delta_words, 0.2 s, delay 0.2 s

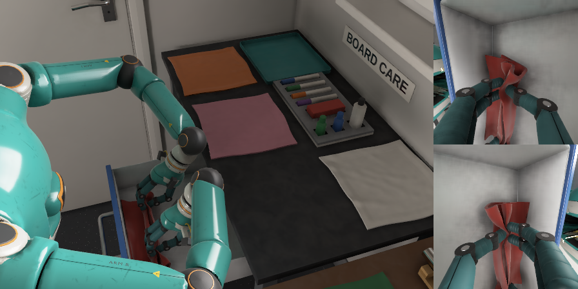R -156 900 597, -55 82 -17, -78 -58 -26, 1, tips 0 -7 143, 12 10 146, -12 10 146. L -197 901 740, -55 81 -18, 78 58 25, 2, tips 0 8 142, 12 -11 146, -12 -12 146. Base. Camera 1622, -1 68 73, 100 1 0

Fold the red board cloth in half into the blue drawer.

R right 14 down 6 away 4 tipnear 1 tipleft 2 close 1t500515492i500483492m500484493 L right 14 down 6 away 3 tipleft 2 close 2t500485492i500516493m500517492 B500500500
